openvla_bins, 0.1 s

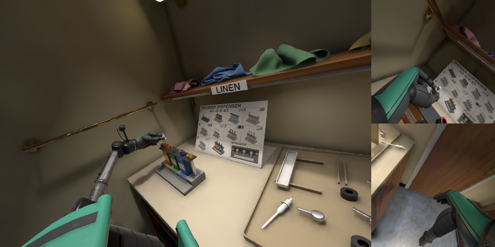R 452 270 -93, 27 92 27, 88 -35 33, 96, tips 15 -12 123, 21 106 124, 4 106 125, -13 107 122, -28 104 102. L -124 74 759, 100 -2 2, 3 28 -96, 3, tips 15 -34 124, 16 -59 126, 7 -45 66, -10 -41 59, -21 -40 53. Base. Head 67 9. Camera 440, -27 -92 -27

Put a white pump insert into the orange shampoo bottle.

128 128 128 128 128 128 255 128 128 128 128 128 128 128 128 128 128 128 128 128 128 128 129 130 129 128 128 128 1 128 128 128 128 128 128 128 128 128 128 128 128 128 128 128 128 128 128 128 128
